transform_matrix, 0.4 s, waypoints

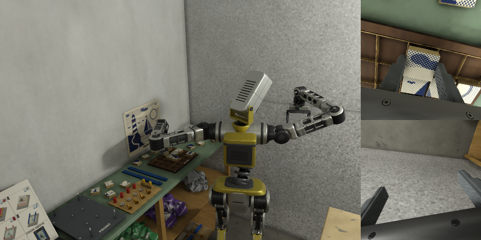R 313 -344 235, 0 0 -100, 0 100 0, 110. L 158 525 47, 0 0 -100, 94 -34 0, 45. Base. Camera -1494 -64 920, 90 25 -35, 25 -97 -6
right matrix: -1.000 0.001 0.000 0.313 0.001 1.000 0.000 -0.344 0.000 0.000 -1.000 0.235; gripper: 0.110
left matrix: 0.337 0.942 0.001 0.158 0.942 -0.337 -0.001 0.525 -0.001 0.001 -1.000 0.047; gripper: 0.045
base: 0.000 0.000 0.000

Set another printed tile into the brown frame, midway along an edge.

left matrix: 0.337 0.942 0.002 0.158 0.942 -0.337 -0.001 0.525 -0.001 0.002 -1.000 0.031; gripper: 0.056
